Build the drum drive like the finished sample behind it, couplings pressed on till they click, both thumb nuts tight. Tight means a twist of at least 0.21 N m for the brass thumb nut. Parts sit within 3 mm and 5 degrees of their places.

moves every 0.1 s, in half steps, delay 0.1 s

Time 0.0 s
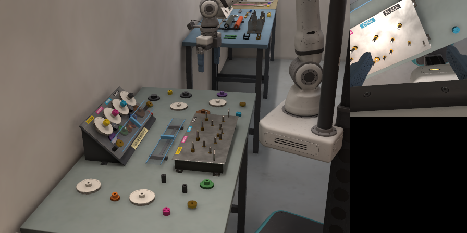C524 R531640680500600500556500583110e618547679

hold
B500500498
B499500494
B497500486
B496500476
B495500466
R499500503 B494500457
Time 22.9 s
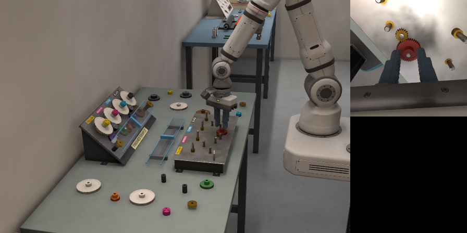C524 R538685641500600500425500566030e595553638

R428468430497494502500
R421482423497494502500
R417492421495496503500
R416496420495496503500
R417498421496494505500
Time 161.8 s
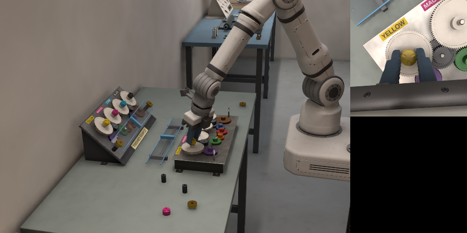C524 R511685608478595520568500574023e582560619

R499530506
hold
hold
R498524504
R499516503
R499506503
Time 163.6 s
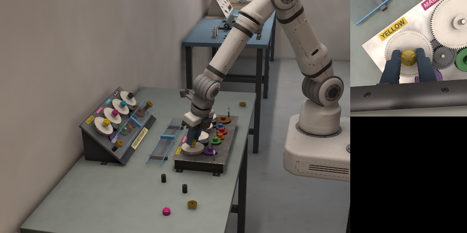C524 R511685608479596520568500574029e583560619

R500492500
R499478498
R495466486500498500505
R484464452498492497500
R473472419497484495500
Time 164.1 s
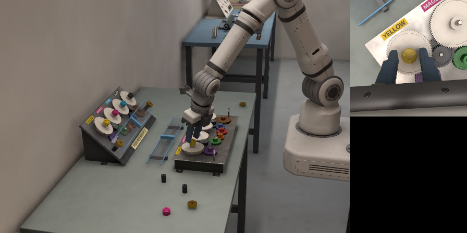C524 R511680606479596520567500574035e585559619

R469486398494480492500
R469494391493478493500
R468500389493476493500
R468504389493476490500
R468508389493474490500
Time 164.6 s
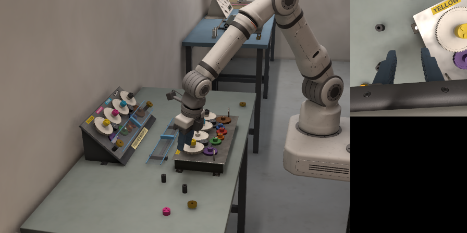C524 R502678576483598510549499587036e578566608

R468512389493474490500
R469514391495474489500
R470522392495474489500
R471532394495474489500
R472544403495476489500
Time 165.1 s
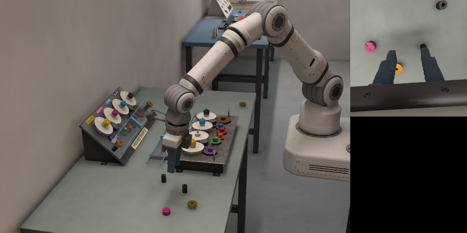C524 R495682549491600504529499596036e567582593

R476560419496478491500
R484564441497478492500
R492554467497480492500
R497534488498486494500
R500516500
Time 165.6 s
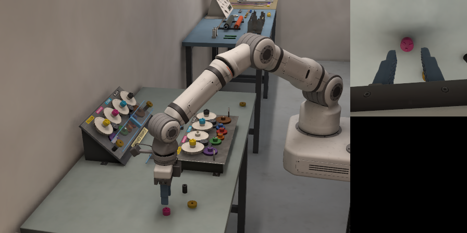C524 R491696533500600501510499599036e558599584

hold
hold
hold
hold
R500506500
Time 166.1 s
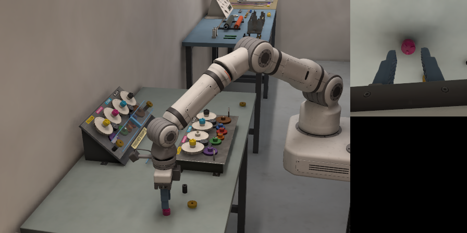C524 R491697533500600500509500600036e558599584

R497514499
R497528499
R500534500
R503530501
R500520500
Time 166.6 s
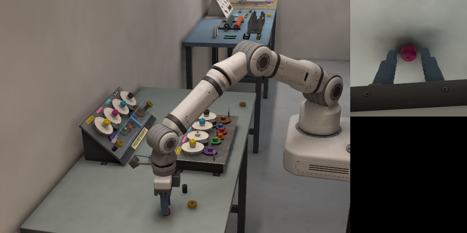C524 R490704533500600501509499600036e557602583

R500510500
hold
hold
R500500500500500500464
R500500500
hold
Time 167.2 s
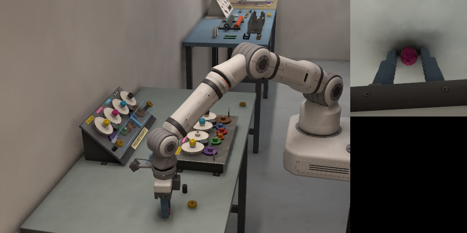C524 R490705533500600500509500600033e557603583

hold
hold
hold
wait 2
R501484502
R501464504500502500500
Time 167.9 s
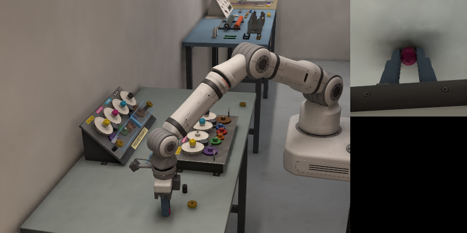C524 R490704533500600501509500600023e557603583

R504436517500504500500
R510418532500506500500
R518416558500508500500
R525428580500508500500
R527446596500510500500
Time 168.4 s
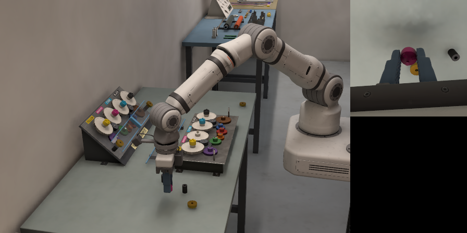C524 R494685545499600500514500599023e563586592

R530460603501510497500
R532472607501510497500
R530480608500510500500
R531486609500510500500
R532492611502510499500
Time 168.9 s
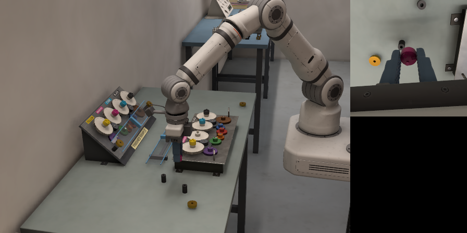C524 R502678576500600499524501597023e572569609

R532496611502510499500
R531498609502510499500
R531498609502510499500
R531500609502510499500
R531502609501510502500
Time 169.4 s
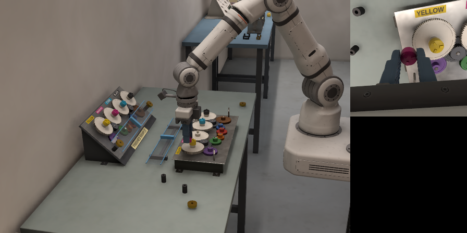C524 R509678603500600500533500595023e580561623

R531504609501508502500
R531508605502508499500
R527512596502508499500
R519518567502506499500
R510520536500504500500
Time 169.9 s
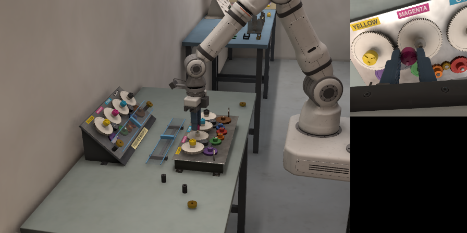C524 R517681629500600500540500592023e584557633

R505514514
hold
hold
hold
hold
hold
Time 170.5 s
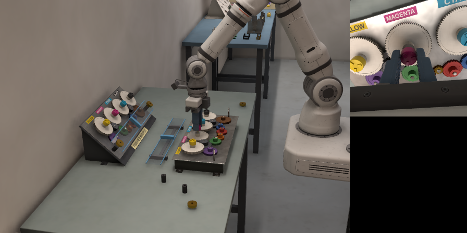C524 R517682630500600500540500592023e584558634

R500502500
R498506501
R498508501
R500508500
R500506500
hold
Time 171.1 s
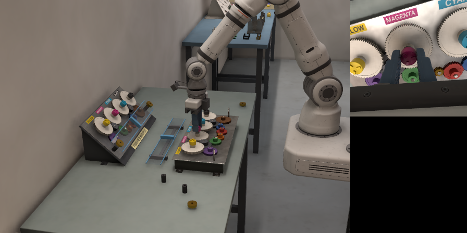C524 R517684630500600500540500592023e582558634

hold
R500508500
R500516500
R500522500
R500524500
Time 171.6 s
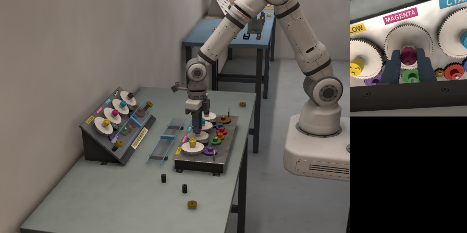C524 R517685630500600500540500592023e581559634

R500530500
R501534502
R503530501
hold
hold
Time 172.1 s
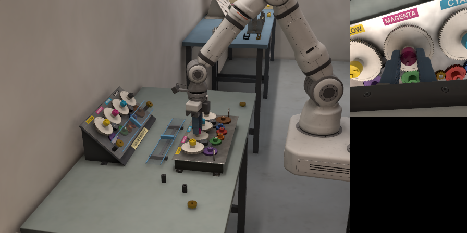C524 R517686630499600500540501592023e581559634

R500522500
R500514500
R500506500
R500498500
R500496500
hold
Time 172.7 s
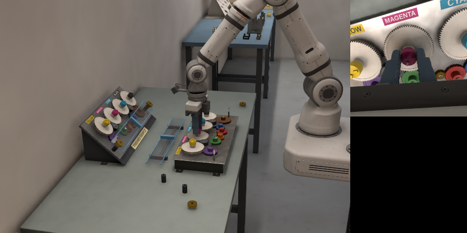C524 R517686630500600500540500592023e581559634

hold
R500500500
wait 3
R500500500500500500510
R500500500500500500508
hold
hold
R500494500
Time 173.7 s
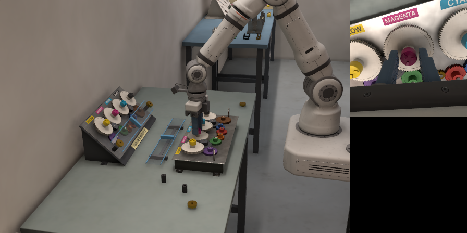C524 R517686630500600500540500592031e581559634

R500480500
R493468490500500500497
R479462466500498500500
R465468439500496500500
R455482420500494500500
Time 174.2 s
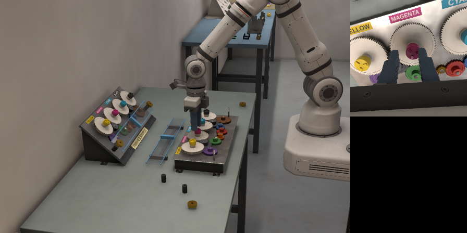C524 R514679625500600500539500592028e583558631

R449496411500492500500
R445504409500492500500
R447508408500492500500
R447512408500492500500
R448516410498492501500
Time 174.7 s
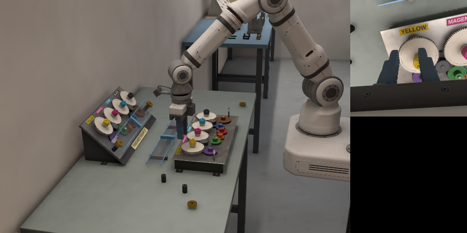C524 R499679599500600501532499595028e572566620

R447524412498492501500
R452536419498492501500
R459552429500492500500
R469556448500494500500
R484546472498494501500
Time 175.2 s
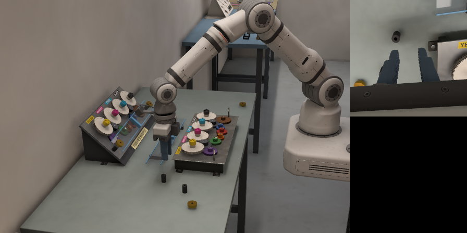C524 R488689580501600501526499597028e560580608

R493530490
hold
R500504500500498500500
hold
hold
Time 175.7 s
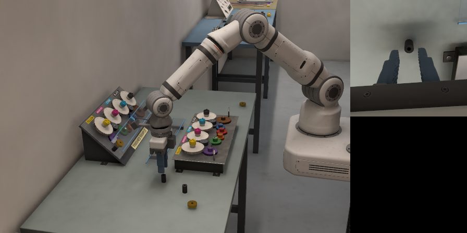C524 R487694578500600500523500597028e558583607

R500506500
R501514502
R501528502
R501536502
R500534500
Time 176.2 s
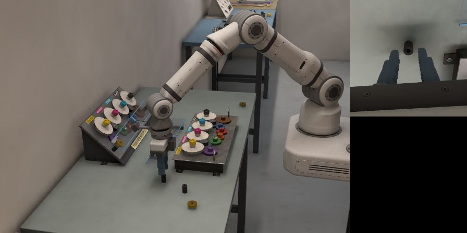C524 R487698578500600500523500597028e556585607

R500522500
hold
R500502500
R500500500500500500472
hold
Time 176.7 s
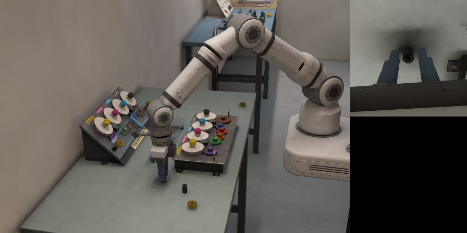C524 R487703578500600500523500597028e555587606

hold
hold
hold
hold
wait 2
R500486500
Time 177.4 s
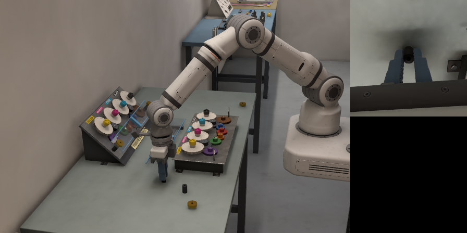C524 R487703578500600500523500597015e555587606

R503470501
R511442502
R525422507
R546418514
R567426520500500500500
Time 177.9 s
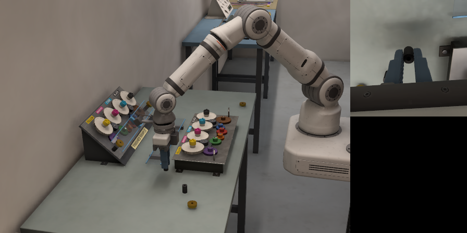C524 R494686580500600500523500597015e563576609

R582442524
R592458529
R599474531
R599482531
R595492529
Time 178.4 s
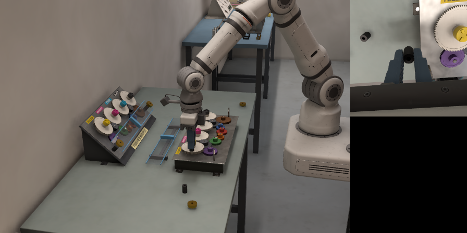C524 R516677587499600500523500597015e583560617

R587500525
R561510519
R531516510
R509512503
hold
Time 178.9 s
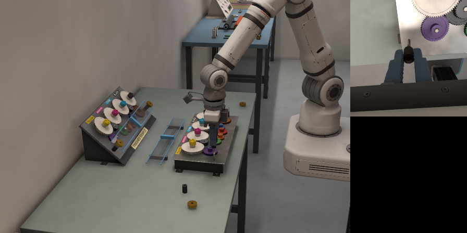C524 R530679591500600500523500597015e591556619

R500500500
hold
hold
hold
R500500500
R500504500
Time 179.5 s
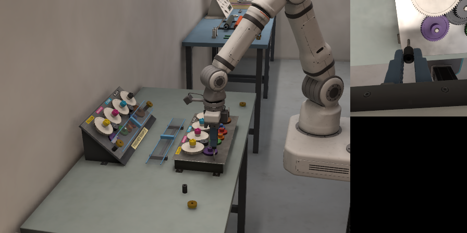C524 R530679591500600500523500597015e591556619

R500506500
R500508500
R500510500
R500512500
R500512500
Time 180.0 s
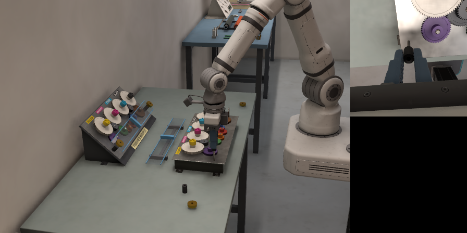C524 R530682591500600500523500597015e590557619

R500512500
R500512500
R500512500
R500510500
R500510500
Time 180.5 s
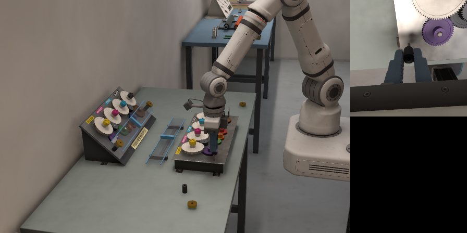C524 R530684591500600500523500597015e588558618

R500514500
R500500500
hold
hold
hold
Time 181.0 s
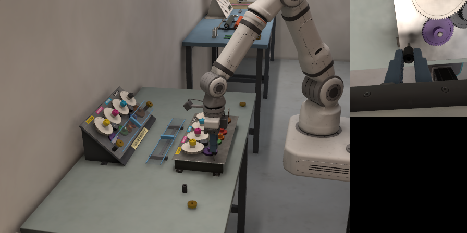C524 R530684591500600500523500597015e588558618

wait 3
R501500502
hold
R501502502
R500508500
R500512500
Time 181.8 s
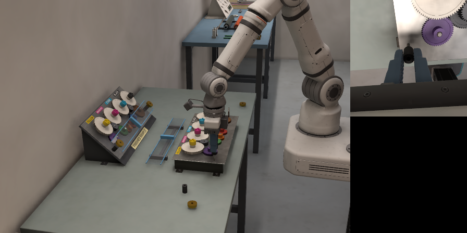C524 R530685592500600500523500597015e587558618

R500512500
R500510500
R500512500
R500512500
R500512500
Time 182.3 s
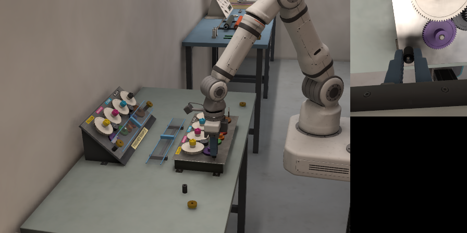C524 R530688592500600500523500597015e585559617

R500510500
R500510500
R500510500
R500508500
hold
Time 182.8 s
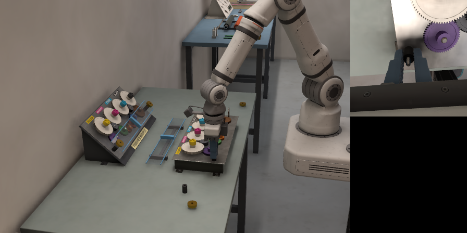C524 R530691591500600500523500597015e584560616

hold
R500500500
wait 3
R500500500500500500510
R500500500500500500508
hold
hold
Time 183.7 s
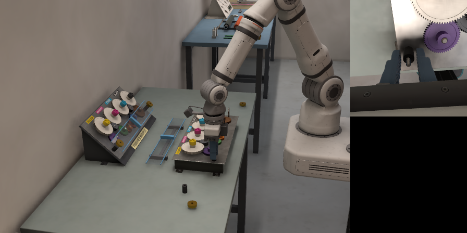C524 R530691591500600500523500597023e584560616

R500494500
R500482500
R497464495501502502505
R480446478
R461442454500500500500
R441464431
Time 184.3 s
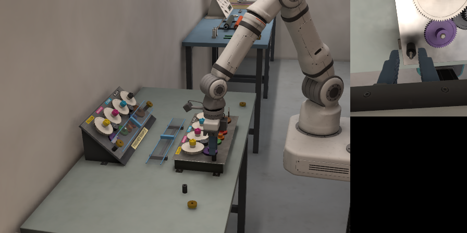C524 R527682588499600500524500597028e587558616

R429492418
R426514413
R431530417
R440550430
R454562447
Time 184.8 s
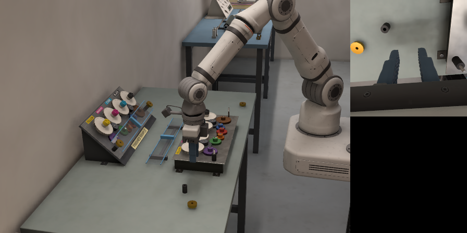C524 R509683567500600501523499597028e573571603

R475556471
R490540490
R499518498
R500506500
hold
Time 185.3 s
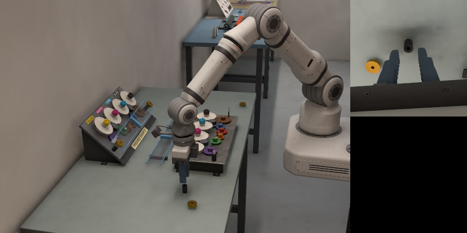C524 R504694561500600500523500597028e567577599

hold
R500506500
R500516500
R500528500
R500536500
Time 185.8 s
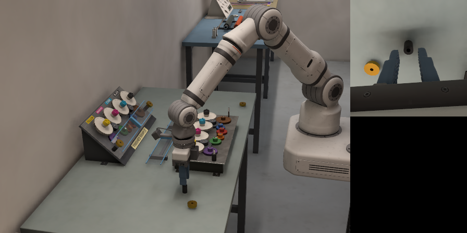C524 R504698561500600500523500597028e566579599

R501532502
R500522500
R500510500
hold
hold
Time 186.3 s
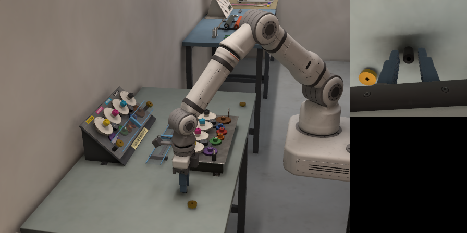C524 R504703561500600500523500597028e564581598

R500498500500500500472
hold
R500500500
hold
hold
hold
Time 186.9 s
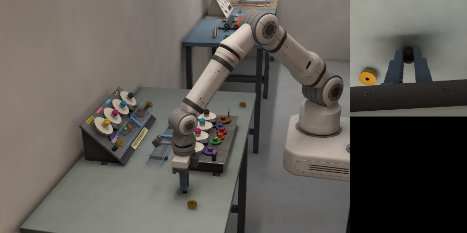C524 R504703561500600500523500597015e564581598

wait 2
R501486502
R502468503
R506442513
R511422526
R518418548
R526426567
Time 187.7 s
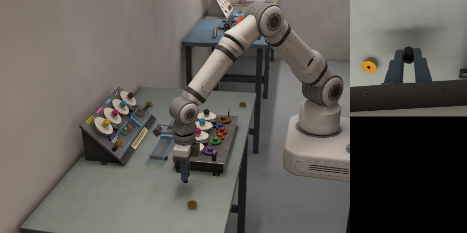C524 R506689565499600500523500597015e571572604

R533444584
R537456593
R540470597
R541478598
R539484599
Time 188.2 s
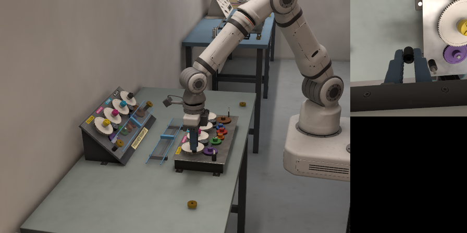C524 R516676591499600500523500597015e584559619

R539488599
R540494601
R540498601
R540498601
R540498601
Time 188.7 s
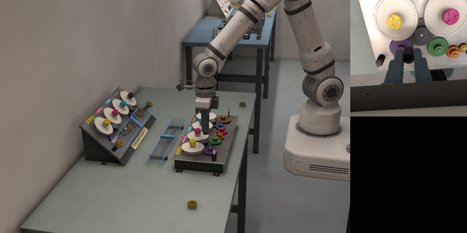C524 R525675616500600500523500597015e595553631

R540500601
R540500601
R540500601
R540500601
R538502602
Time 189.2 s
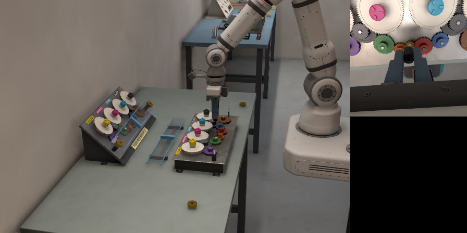C524 R537674645499600500523501597015e603550639

R538504602
R538504602
R539504599
R537508596
R534512588
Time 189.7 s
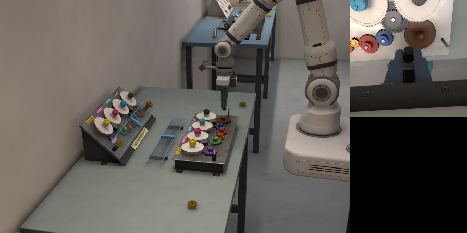C524 R546676669499600500523501597015e607550646

R523516562
R511518534
R502512513
R499504506
hold
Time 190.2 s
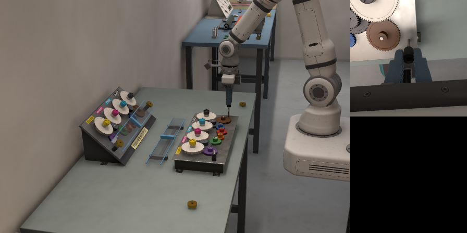C524 R550679681500600500523500597015e605551650

hold
R500500500
R500502500
R501504497
R499508498
R500510500
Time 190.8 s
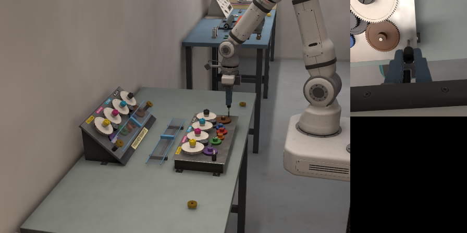C524 R550680681500600500523500597015e604551651

R500512500
R500512500
R500512500
R500512500
R502510499
